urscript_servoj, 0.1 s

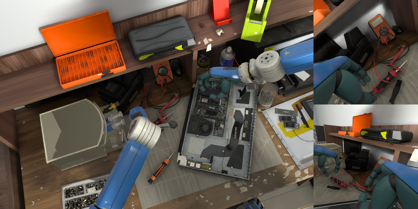R joints 91 66 -108 110 16 -3 127, 568 -52 119, -10 63 -77, 94 31 13, 10, tips 17 29 107, 18 65 108, 6 44 74. L joints 43 54 -44 110 41 -72 59, 599 169 59, 0 -10 -99, -100 -1 0, 27, tips 15 -26 125, 21 -68 125, 4 -68 126. Torso joints 505. Camera 169 279 990, 45 -17 -87, -48 -88 -7
servoj([1.5839, 1.1562, -1.8912, 1.9259, 0.2728, -0.0501, 2.2205]) # right
rq_move(228) # right
set_thumb([0.017, 0.029, 0.107]) # right
set_index([0.018, 0.065, 0.108]) # right
set_middle([0.006, 0.044, 0.074]) # right
servoj([0.7512, 0.9504, -0.7743, 1.9213, 0.7149, -1.2615, 1.0356]) # left
rq_move(183) # left
set_thumb([0.015, -0.026, 0.125]) # left
set_index([0.021, -0.068, 0.125]) # left
set_middle([0.004, -0.068, 0.126]) # left
set_torso([0.505])

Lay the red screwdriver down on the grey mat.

servoj([1.5857, 1.1566, -1.8916, 1.9285, 0.2733, -0.0527, 2.2207]) # right
rq_move(227) # right
set_middle([0.006, 0.043, 0.073]) # right
servoj([0.6617, 1.0732, -0.6471, 2.0430, 0.8552, -1.2001, 1.0535]) # left
set_index([0.021, -0.069, 0.125]) # left
